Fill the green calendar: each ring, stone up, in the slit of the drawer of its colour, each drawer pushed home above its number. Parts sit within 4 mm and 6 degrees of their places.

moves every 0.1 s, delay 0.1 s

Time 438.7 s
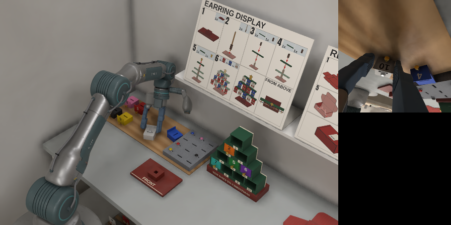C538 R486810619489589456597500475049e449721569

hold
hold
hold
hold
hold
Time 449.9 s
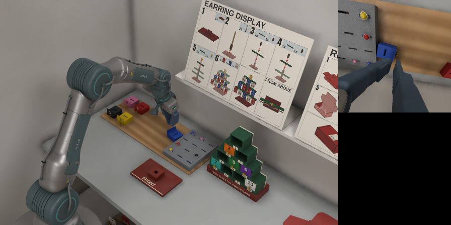C538 R501797619521596517437500577010e439690539

hold
hold
hold
R500499499
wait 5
R500504497500501500500
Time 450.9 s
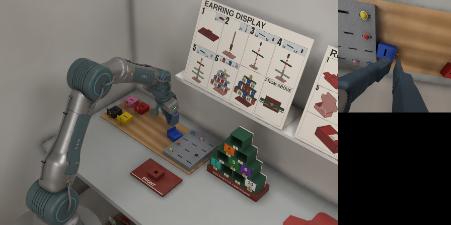C538 R502798619521596518437500577010e439690540

R500510496
R500514497499501500500
R500515499
R500514499
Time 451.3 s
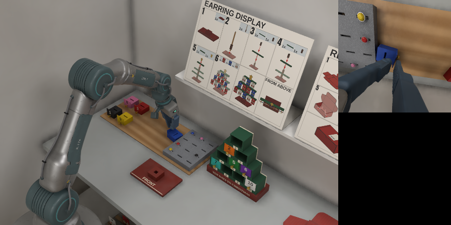C538 R502803618521596516438500578010e440692541

R500511498
R500507498
R500505498
hold
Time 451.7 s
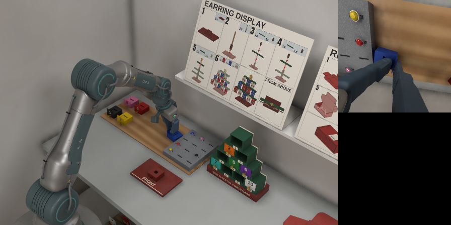C538 R502807618521596516438500578010e441693542

R500500499
hold
hold
R499499499501500500491
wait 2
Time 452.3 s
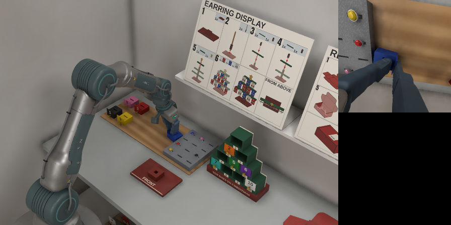C538 R502808618521596517438500578007e442693543

R500498499
hold
hold
R498499499500498499500
R494499499500495499500
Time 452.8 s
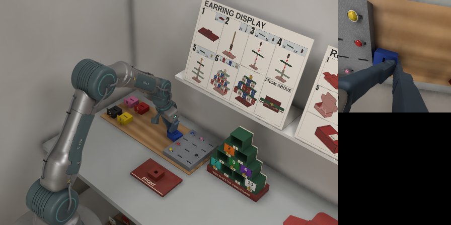C538 R502808618521596517438500578000e442693542

R488498500500491500500
R484498500500488500500
R482498499500485500500
R480498499500483500500
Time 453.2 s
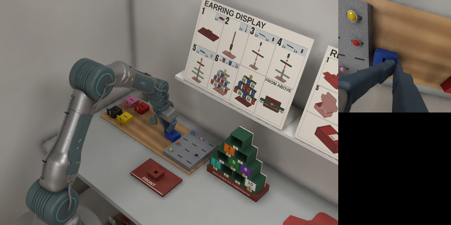C538 R498808618520596519429500571000e440692541

R478499499500482501500
R478499499500482501500
R479499499500483500500
R481498499500485500500
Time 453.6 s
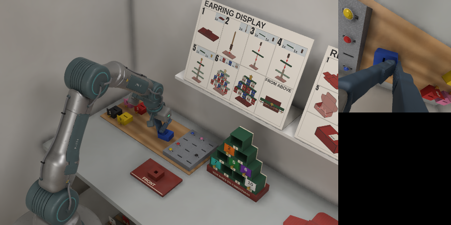C538 R490808618514596523414500551000e437689539

R483498499500487500500
R487498499500490501500
R490499499500492501500
R493499499500494500500
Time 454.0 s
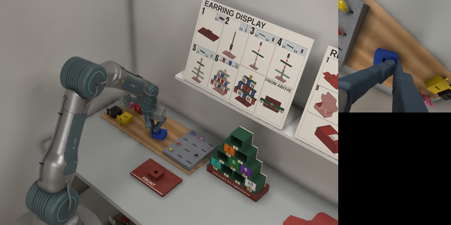C538 R483807618510596525406501534000e435688538

hold
R498499499500499500500
hold
hold
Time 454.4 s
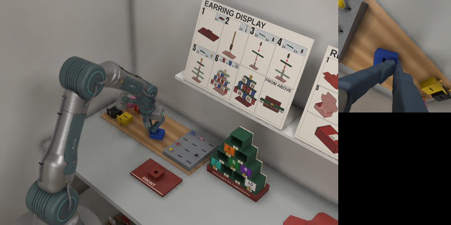C538 R481807618508596526404501529000e434688537

R500498499
hold
hold
R500498499
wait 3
R499498499500500500510
R499498499500500500503
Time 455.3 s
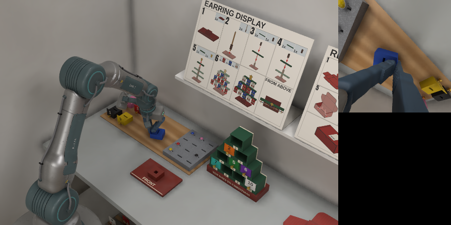C538 R481807618508596526404500529000e434688537

R499496499
R499491499
R498483499
R499477500
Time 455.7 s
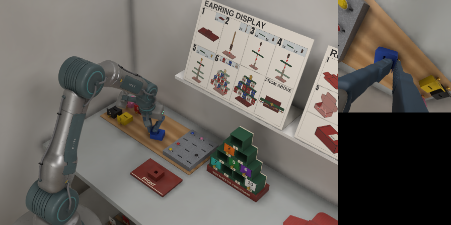C538 R481804618508596526404501529008e433687536

R499480500
R500490499
hold
hold
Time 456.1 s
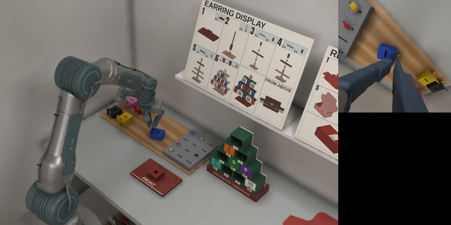C538 R481799618508596526404501529008e432685534

hold
R507492498502504499524
R516487496504509499500
R533488493506514498500
R547495490506517497500
